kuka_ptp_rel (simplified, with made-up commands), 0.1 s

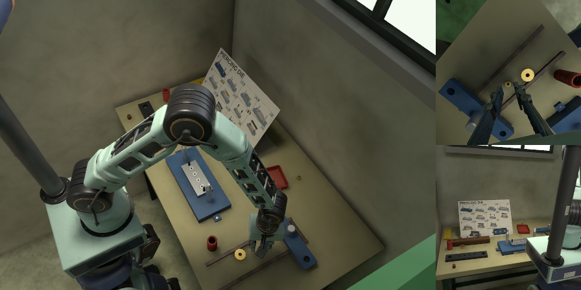R joints 26 39 -9 113 13 29 -104, 405 -247 58, 0 0 -100, -87 50 0, 29. Torso joints 415. Base. Camera 91 -506 1099, 30 52 -80, 88 -48 2

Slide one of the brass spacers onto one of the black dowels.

PTP_REL {A1 0.12, A2 0.25, A3 0.07, A4 -0.18, A5 0.01, A6 -0.06, A7 -0.06}
